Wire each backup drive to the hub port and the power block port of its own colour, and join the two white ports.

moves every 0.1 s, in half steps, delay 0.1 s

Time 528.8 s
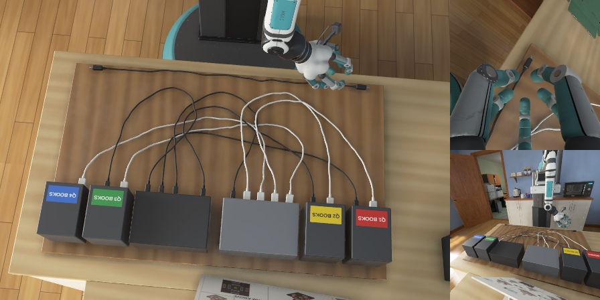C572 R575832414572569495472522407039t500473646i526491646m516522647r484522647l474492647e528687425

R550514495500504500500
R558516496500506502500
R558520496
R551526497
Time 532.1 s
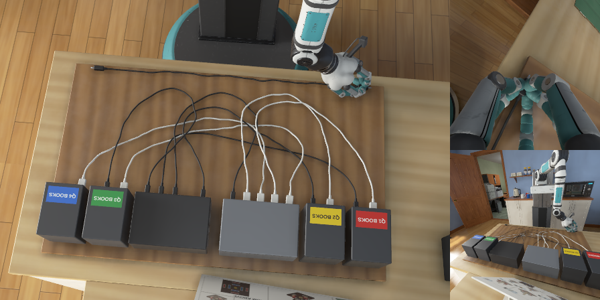C572 R594845412571570493468523408007t500489643i509497643m505507643r495513645l488492644e545700426

Rt500507496i489504493m493490493r506484490l513509491
Rt500506496i491503494m494492494r505488492l511507493
Rt500502499i497501498m498498498r502496498l503502498
R498498502t500500499i500500499m500501500r500500499l500500499
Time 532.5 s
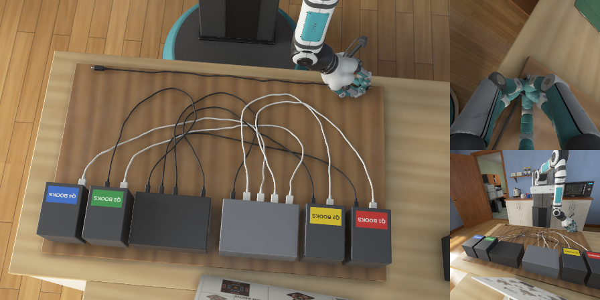C572 R594845412571570493469523408007t500489643i509496643m505507643r495513645l488492644e545700426

R498496502t500499500i501500500m501501500r500500499l499500500
R500496500r500500499
R500496500t500500499i500500499m501500499r500500499l500500499
Rt500497499i502499499m502502499r499501499l497499499
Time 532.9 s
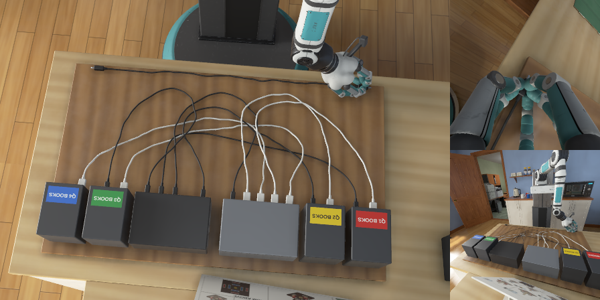C572 R594844412571570493468523408011t500487644i511496643m506509643r494516645l486491645e545699426

R498498502t500492501i508498501m506507501r495504500l491499500
R497494503t500489502i512497503m507510503r492505501l487500501
R496480501t500490502i511497503m507510503l491501502
R494470501t500494502i508498502r495503501l496501502
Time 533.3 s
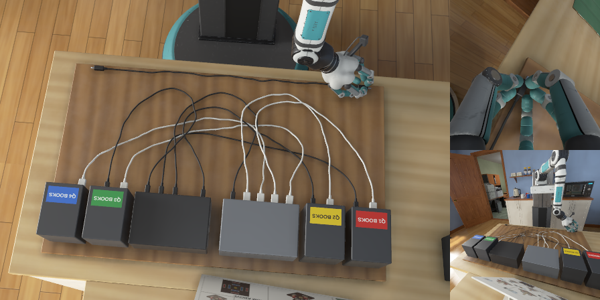C572 R594843412571570493469522408024t500480645i517494644m511514644r490519645l479490645e545698426

R482470504m503504501
R471476506i503499501r498501501
R460482506t500499500m501501501
R457488507
